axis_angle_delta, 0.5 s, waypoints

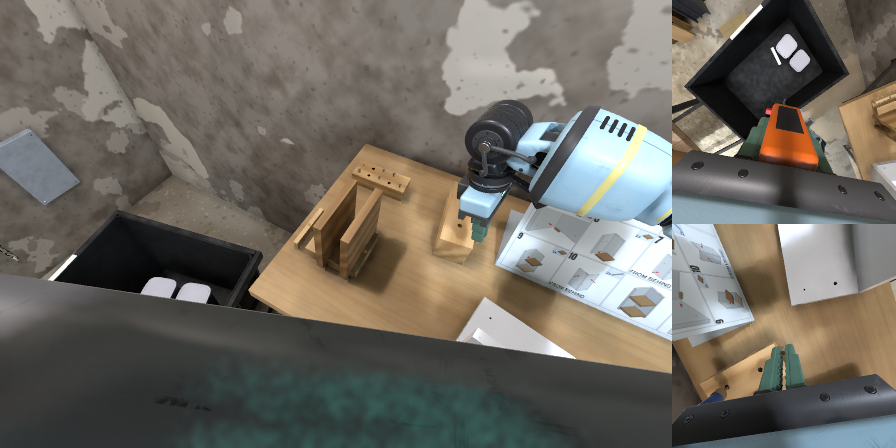R 465 -208 154, -12 -22 -97, -86 52 -1, 6. L 248 502 383, 0 1 -100, 49 -87 -1, 42. Base. Head 9 53. Camera 96 11 627, 59 9 -80, 15 -99 0

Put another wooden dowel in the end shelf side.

right position: -5.2 -1.5 -0.2; rotation: 0.00 0.00 -1.00 33.5; gripper: 0.0
left position: 0.0 0.0 0.1; gripper: 3.2
base: 0.0 0.0 0.0
